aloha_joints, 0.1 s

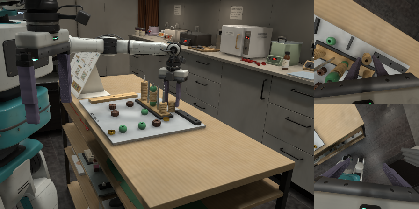R joints 130 52 -96 123 -56 98 -108, 318 -195 274, 0 0 -100, 0 -100 0, 128. L joints 75 64 -73 62 -97 90 -108, 499 545 56, 0 0 -100, 96 -27 0, 46. Torso joints 386. Base. Camera 655 -749 493, -16 93 -32, 98 18 3
[1.314, 1.115, -1.280, 1.083, -1.697, 1.569, -1.893, 0.36, 2.265, 0.900, -1.681, 2.144, -0.973, 1.702, -1.881, 1.00, 0.386, 0.000, 0.000, 0.000]

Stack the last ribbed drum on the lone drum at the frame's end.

[1.314, 1.114, -1.280, 1.083, -1.697, 1.569, -1.893, 0.05, 2.265, 0.899, -1.681, 2.144, -0.973, 1.702, -1.881, 1.00, 0.386, 0.000, 0.000, 0.000]
